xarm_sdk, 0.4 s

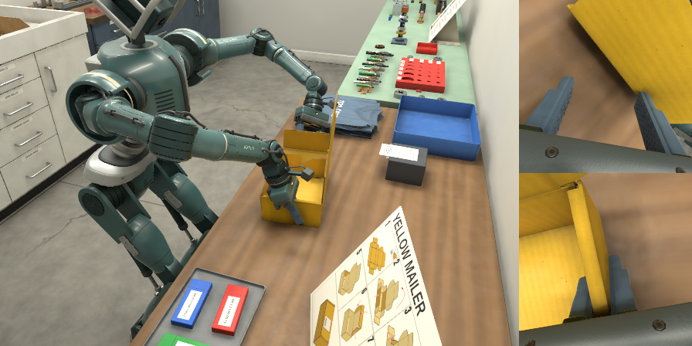R 531 -107 24, 43 4 -90, 12 -99 1, 9. L 468 221 63, 7 -68 -73, -71 -55 44, 63. Base. Camera 737 -983 746, -29 79 -54, 94 34 0
right.set_servo_cartesian([531.5, -106.6, 23.8, 179.6, -25.4, 6.8])
right.set_gripper_position(69)
left.set_servo_cartesian([468.1, 221.2, 62.7, 149.1, -31.7, -35.1])
left.set_gripper_position(486)
base.move(0.0, 0.0, 0.0)

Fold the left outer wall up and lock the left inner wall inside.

right.set_servo_cartesian([529.9, -103.1, 11.8, 179.7, -25.8, 7.0])
right.set_gripper_position(3)
left.set_servo_cartesian([485.1, 188.3, 80.1, 133.3, -8.8, -1.0])
left.set_gripper_position(523)
base.move(0.1, 0.0, 0.0)
